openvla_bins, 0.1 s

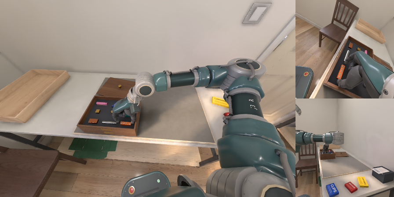R -110 108 474, 3 79 61, -99 -4 10, 38, tips 15 10 124, 15 83 125, 6 43 74, -10 41 66, -21 39 59. Base. Head -14 49. Camera 515, 0 -66 -76

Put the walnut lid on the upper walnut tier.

127 121 123 132 128 128 102 128 128 128 128 128 128 128 128 128 128 128 128 128 128 128 128 128 128 128 128
